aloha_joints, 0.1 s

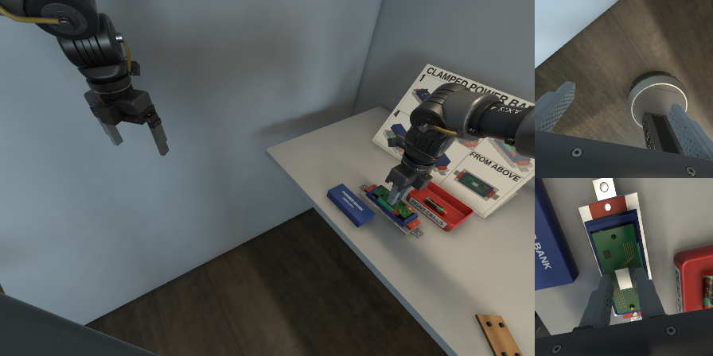R joints 99 10 -124 60 -65 23 -85, 651 -195 56, 0 0 -100, 74 -68 0, 27. L joints -31 138 26 111 -60 31 144, 463 418 248, 0 0 -100, 0 -100 0, 110. Torso joints 736. Camera 127 23 584, 67 20 -72, 28 -96 0
[-0.538, 2.405, 0.450, 1.944, -1.047, 0.542, 2.506, 1.00, 1.728, 0.180, -2.170, 1.054, -1.131, 0.407, -1.477, 0.24, 0.736]

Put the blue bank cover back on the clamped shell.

[-0.537, 2.404, 0.449, 1.945, -1.047, 0.541, 2.506, 1.00, 1.735, 0.172, -2.174, 1.044, -1.142, 0.424, -1.483, 0.61, 0.736]
